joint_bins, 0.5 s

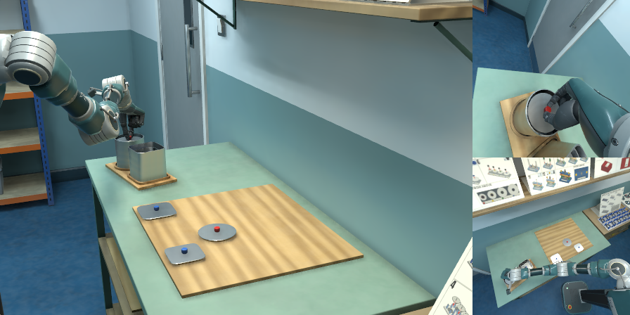R joints 44 12 -13 60 6 -67 22, 731 -222 950, 0 1 -100, 97 -26 -1, 4, tips 15 32 124, 16 58 126, 6 45 63, -10 43 56, -22 42 51. Torso joints 825. Base. Camera -1221 -682 1510, 95 4 -32, 3 -100 -2

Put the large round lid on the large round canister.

127 128 128 124 128 133 128 0 128 128 128 128 128 128 128 128 128 128 128 128 128 128 128 128 128 128 128
